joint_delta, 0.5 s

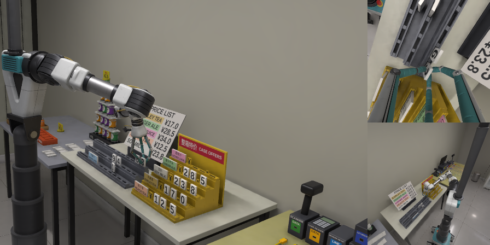R joints 53 69 -85 127 49 -73 81, 463 -317 115, 20 -6 -98, 94 -28 21, 9, tips 0 -14 200, 8 5 200, -7 5 200. Torso joints 524. Base. Camera -898 -1525 774, 79 56 -24, 59 -80 6

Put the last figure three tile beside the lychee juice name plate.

R543537539542571456474491t500511496i486491494m515491493 B500500500
